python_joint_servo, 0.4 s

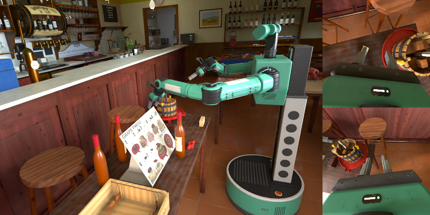R joints 75 38 -64 123 -140 84 60, 628 -100 283, 79 21 -58, 25 -97 0, 33. L joints 86 44 -84 71 -96 61 3, 811 313 170, 47 -22 -86, -42 -91 0, 56. Torso joints 557. Base. Camera 247 1579 665, 34 -87 -35, -94 -35 -6
right.servo_j([1.305, 0.671, -1.120, 2.138, -2.452, 1.461, 1.048])
right.gripper.move(0.033)
left.servo_j([1.500, 0.760, -1.460, 1.247, -1.670, 1.071, 0.052])
left.gripper.move(0.056)
torso.move(0.557)
base.move(0.000, 0.000, 0.000)

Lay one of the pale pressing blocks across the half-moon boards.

right.servo_j([1.302, 0.671, -1.122, 2.137, -2.455, 1.458, 1.048])
left.servo_j([1.457, 0.769, -1.477, 1.059, -1.513, 1.195, -0.400])
torso.move(0.558)
